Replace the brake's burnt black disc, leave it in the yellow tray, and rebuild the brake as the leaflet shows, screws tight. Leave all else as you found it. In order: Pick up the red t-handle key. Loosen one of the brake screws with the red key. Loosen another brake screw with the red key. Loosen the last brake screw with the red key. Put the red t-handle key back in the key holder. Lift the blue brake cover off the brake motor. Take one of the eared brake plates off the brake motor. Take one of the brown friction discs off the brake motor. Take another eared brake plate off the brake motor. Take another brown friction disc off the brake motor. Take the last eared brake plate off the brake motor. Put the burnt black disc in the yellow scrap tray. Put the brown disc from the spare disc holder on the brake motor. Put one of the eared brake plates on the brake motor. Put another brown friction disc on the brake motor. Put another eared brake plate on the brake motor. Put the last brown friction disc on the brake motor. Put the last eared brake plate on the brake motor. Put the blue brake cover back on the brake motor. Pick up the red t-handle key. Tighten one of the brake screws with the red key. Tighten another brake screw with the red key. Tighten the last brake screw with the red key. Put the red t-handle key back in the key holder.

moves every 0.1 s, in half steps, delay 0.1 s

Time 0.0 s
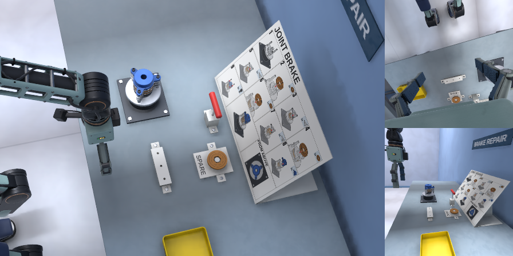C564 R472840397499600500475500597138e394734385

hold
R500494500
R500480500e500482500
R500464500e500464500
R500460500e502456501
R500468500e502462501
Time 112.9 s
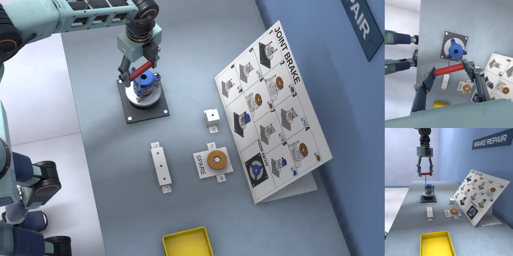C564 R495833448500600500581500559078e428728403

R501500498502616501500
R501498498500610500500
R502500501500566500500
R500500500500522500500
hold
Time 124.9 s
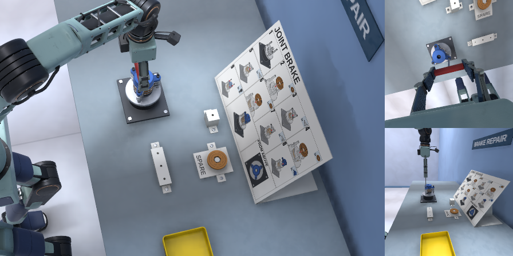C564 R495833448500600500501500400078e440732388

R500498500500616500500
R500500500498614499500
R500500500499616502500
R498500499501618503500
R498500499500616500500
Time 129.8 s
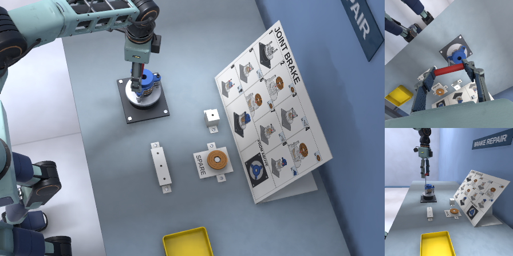C564 R495834448500600499490501599078e431729400

R500500500501384498500
R500500500501380498500
R502500501500384500500
R502500501500384500500
R500500500500382500500
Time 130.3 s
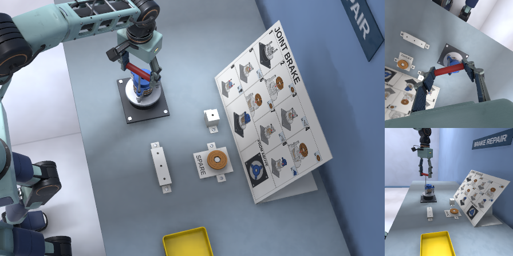C564 R495834448500600499411500545078e433729397

R500500500501382498500
R500500500501382498500
R500500500500384500500e519506477
R502500501500384500500
R502500501500384500500
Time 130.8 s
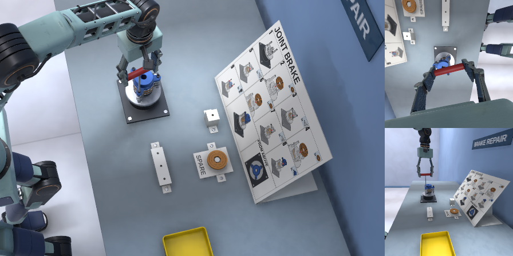C564 R495834448500600499421500438078e436730393

R500500500501384498500
R500500500501382498500
R502500501502382501500
R502500501500384500500
R500500500501392498500
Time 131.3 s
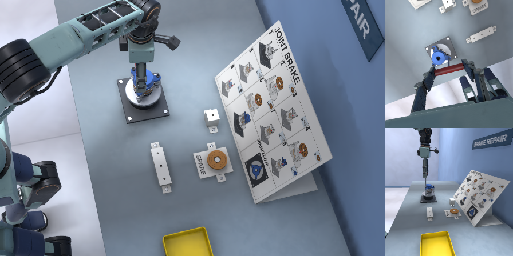C564 R495834448500600499530499405078e443733385

R500500500503430499500
R500500500502476501500
hold
hold
hold
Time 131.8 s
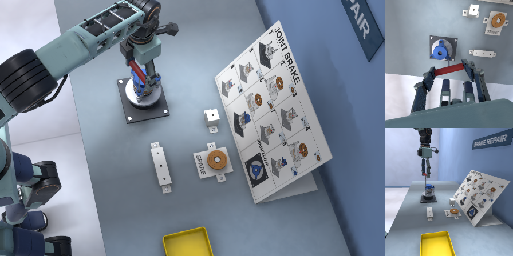C564 R495834448500600500558500419078e445735383

R500492500
R500486500502508501500
R500488500502550501500
R500496500500594500500
R499500502499612502500
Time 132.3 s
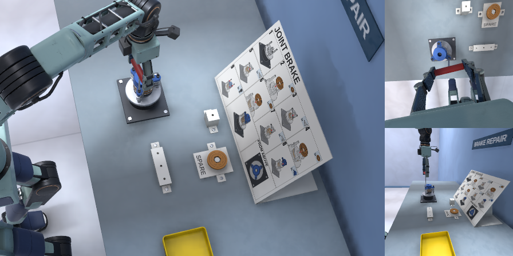C564 R495832448500600501535501406078e443733384

R498500499499616502500
R500500500499614502500
R500498500500616500500
R500500500500616500500
R498500499499616502500
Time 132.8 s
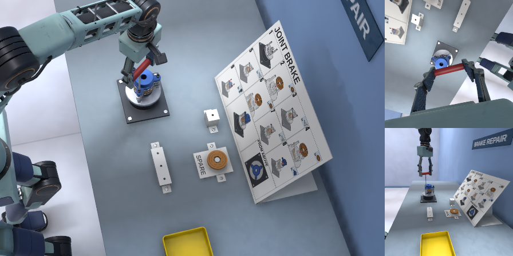C564 R495832448500600500424500435078e435730392

R500500500499616502500
R500498500500614500500
R498498499500618500500
R497500501502618501500
R499500502502618501500
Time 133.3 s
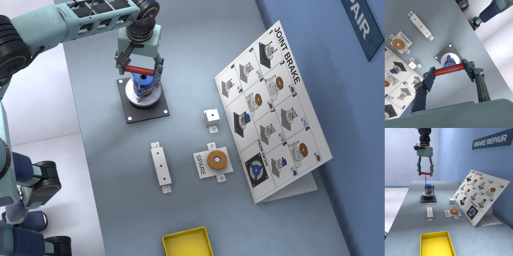C564 R495832448500600500404500529078e433729396

R500500500499616502500
R500500500501616503500e498500506
R502500501502618501500
R500500500500618500500
R499500502500620500500
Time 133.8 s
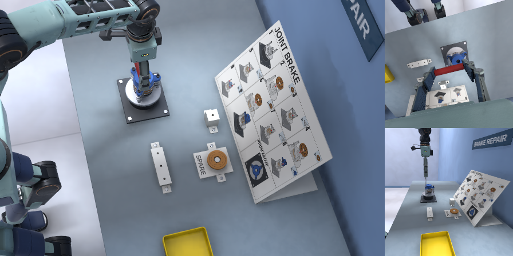C564 R495832448500600500495500600078e430728400

R500500500500616500500
R501498498502616501500
R500498500502618501500
R500500500502618501500
R500500500500614500500
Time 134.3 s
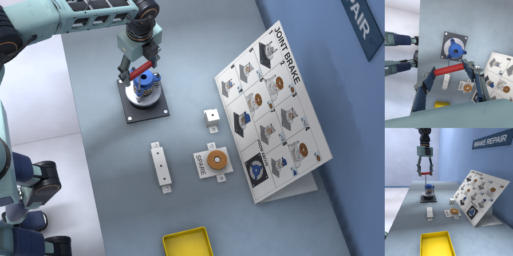C564 R495832448500600500587500548078e428728403

R500500500499608502500
R500498500500566500500
R501500498500526500500
hold
R500500500
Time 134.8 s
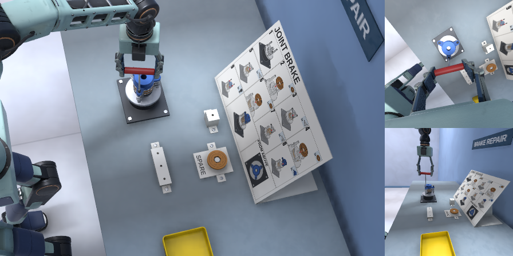C564 R495832448500600500600500498078e427728404

hold
R499502502
hold
hold
R500500500
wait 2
R500502500
R500504500
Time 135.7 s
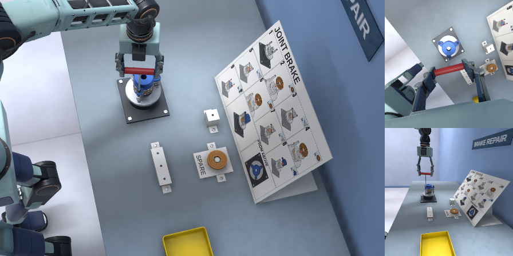C564 R495832448500600500600500498078e428728404

R500508500
R500510500
R500508500
hold
hold
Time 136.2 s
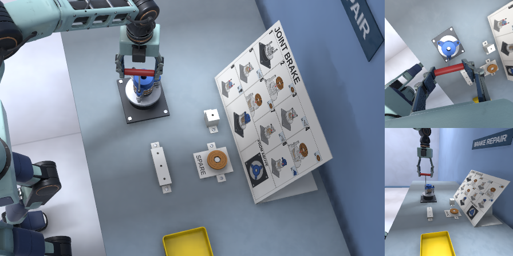C564 R495834448500600500600500498078e428728404

R499502502500456500500
R499502502500410500500
R500502500500394500500
R500502500500392500500
R502502501500392500500
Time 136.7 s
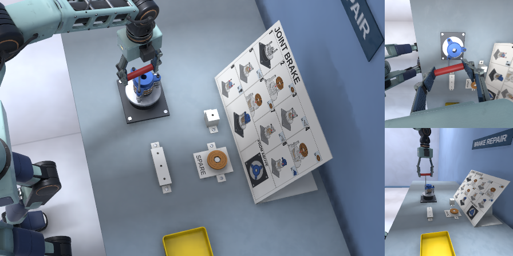C564 R495834448500600500575500567078e429728403

R501502503500392500500e512502483
R499502502500392500500
R500502500502394501500
R500502500502392501500
R499502502501390498500
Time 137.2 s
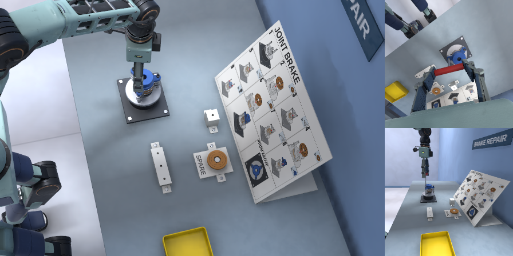C564 R495834448500600500482500598078e432729399

R499502502501392498500
R501502503500394500500
R501502503500390500500
R502502501500392500500
R500502500500392500500
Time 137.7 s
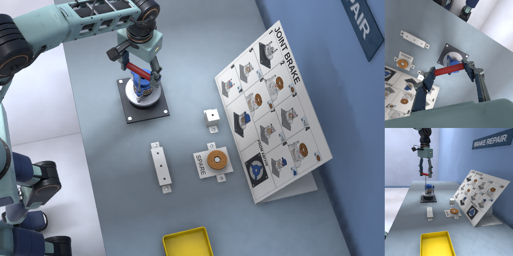C564 R495834448500600499406500535078e434729396

R500502500500392500500
R500502500500394500500
R500502500501390498500e517506476
R502502501500390500500
R502502501500390500500
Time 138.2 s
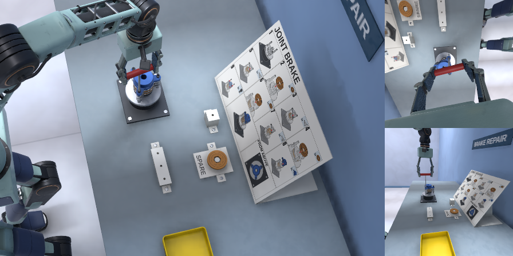C564 R495834448500600499416500446078e436730392

R502502501502392501500
R502502501503392499500
R502502501501392498500
R502502501501400498500
R502502501501438498500
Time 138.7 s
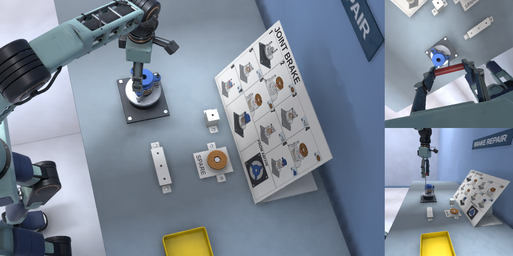C564 R495834448500600499502499400078e442733387

R502502501503476499500
hold
hold
R500500500500508500500
R500496500500512500500
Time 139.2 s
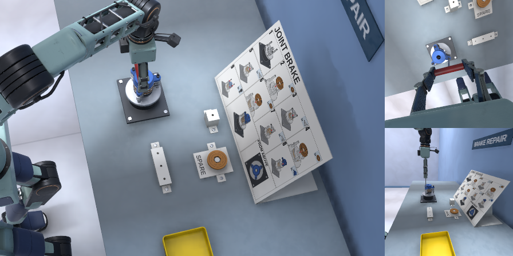C564 R495834448500600500520500402078e443734384

R500486500500508500500
R503476499500512500500
R514464496500548500500
R531460496500588500500
R557474495499608502500
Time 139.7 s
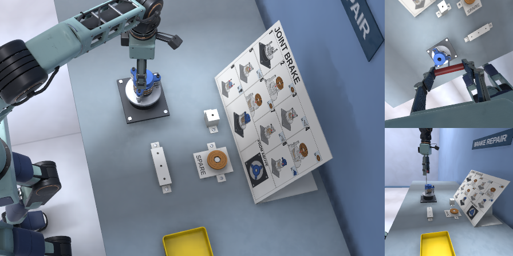C564 R497827447500600500490500401078e440732386

R580494490499612502500
R591514488502614501500
R591524488501614498500
R587530488501614498500
R587536488500618500500
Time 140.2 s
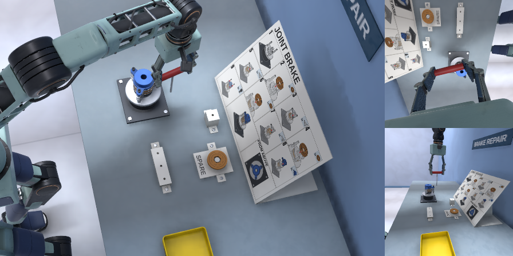C564 R519829445499600500408499462078e450738392

R585542488500618500500
R582544491499614497500
R580548490499616497500
R575552491501616498500e548558528
R556548492501612498500e535548521
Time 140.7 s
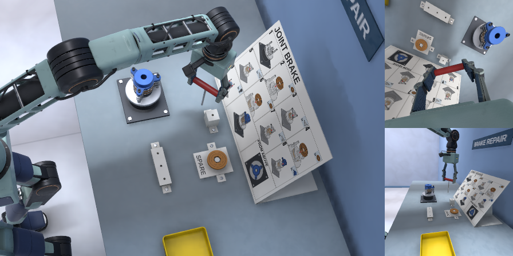C564 R542840442499600500425499566078e464752402

R534540495501600498500
R515528499501564498500
R506518500501524498500
R500510500
hold
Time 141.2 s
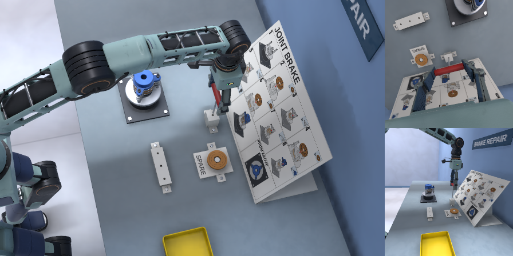C564 R549849441500600500476500597078e470760406

hold
hold
R503504499
R503510499
R503516499
R501516498
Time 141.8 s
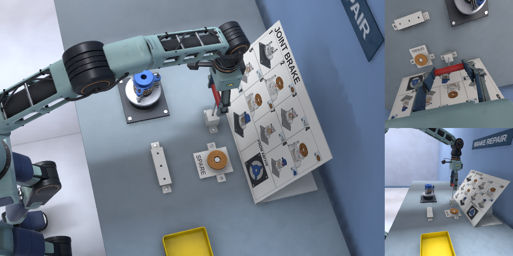C564 R549850441500600500476500597078e470760406

hold
hold
hold
R500500500
R500504500
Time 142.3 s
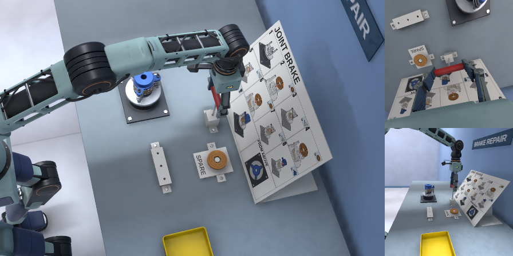C564 R549852441500600500476500597078e471761406

R500518500
R500532500
R500536500
R500530500
R500520500
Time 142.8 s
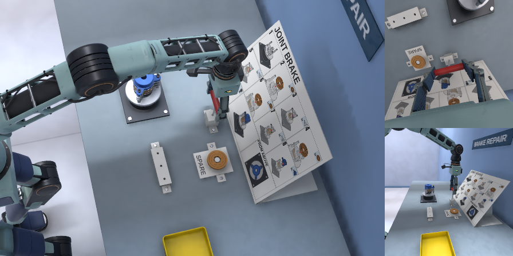C564 R549859441500600500476500597078e472763406

R500514500
hold
hold
hold
R500500500500500500522
hold
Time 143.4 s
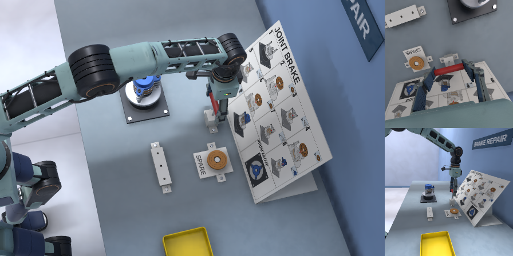C564 R549861441500600500476500597078e473764407

hold
hold
hold
hold
R500494500
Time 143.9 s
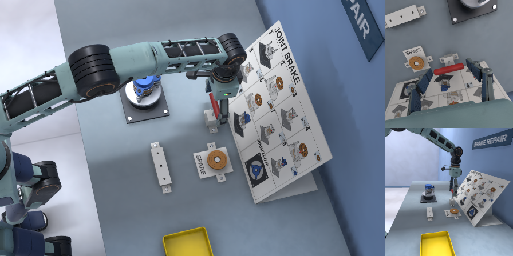C564 R549861441500600500476500597100e473764407

R500482500
R500470500
R500464500
R488462504
R468462512
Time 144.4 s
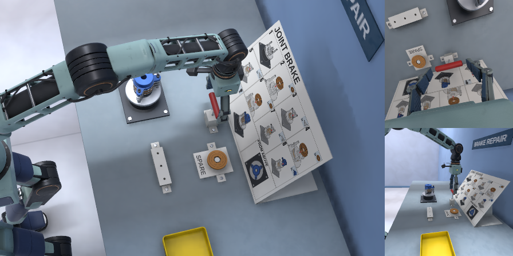C564 R549856441500600500476500597100e471762406

R444468520
R425476526
R413484531
R411488530
R408492531
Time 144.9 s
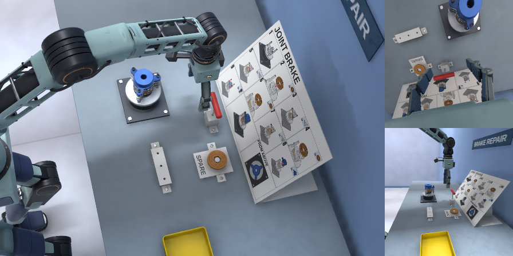C564 R533848446501600500476500597100e460748407

R410496532
R408500531
R411502530
R415508529
R432516523
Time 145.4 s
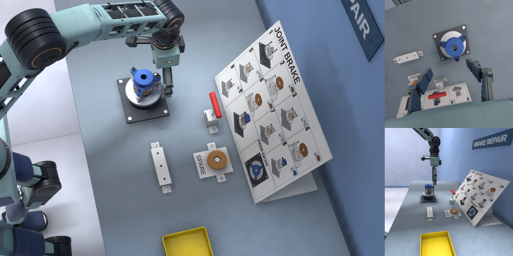C564 R505848456501600500476500597100e443736408

R457522514
R483524507
R495524502
R500522500
R500516500
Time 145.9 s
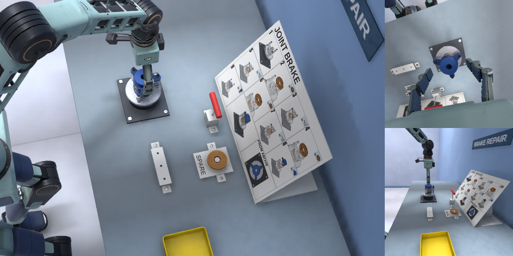C564 R497853458500600500476500597100e442736409

R500512500
hold
R501502498
hold
hold
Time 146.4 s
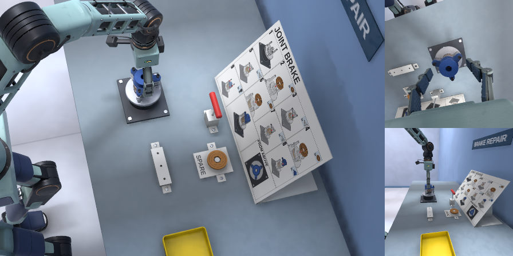C564 R498856458500600500476500597100e443737410

hold
R500500500500500500460
R500500500500500500460
R500500500500500500460
R500500500500500500460
R500500500500500500461
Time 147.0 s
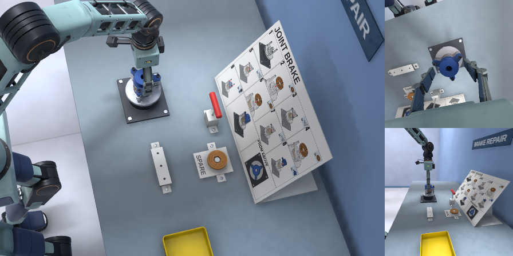C564 R498856458500600500476500597080e443737410

hold
hold
hold
R500494500
R500484500
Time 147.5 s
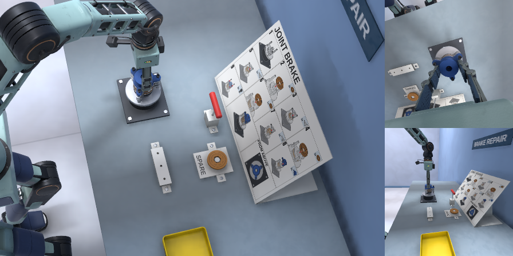C564 R498856458500600500476500597053e443737410

R500480500
hold
R501492503
hold
hold
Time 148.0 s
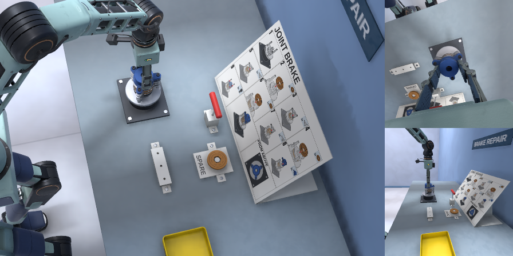C564 R498853458500600500476500597053e442736409

hold
R500492500
R504486501
R523476508
R543470517
R566480528
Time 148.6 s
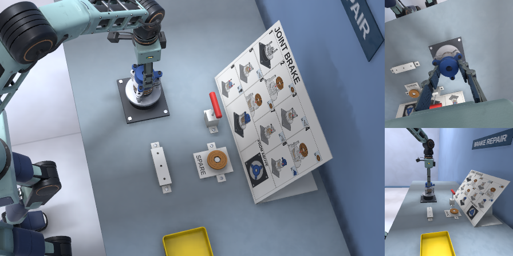C564 R501849460500600500476500597053e444737410

R581498535
R583522536e567560526
R577542534e565566527
R563562527
R550576522
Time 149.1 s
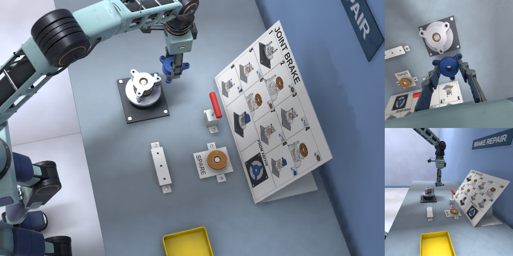C564 R522855469499600499476500597053e461754418

R534584517
R522586510
R511574504
R504554501
R500534500
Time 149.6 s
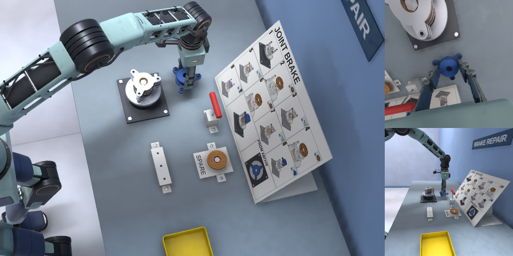C564 R529875472500600500476500597053e468766423

R498520499
R498512499
R498506499
R500502500
hold
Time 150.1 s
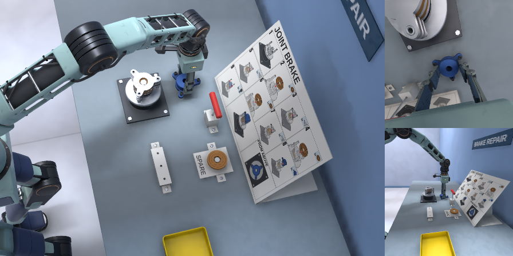C564 R529881472500600500476500597053e469769424

hold
R500504500500500500539
hold
hold
hold
hold
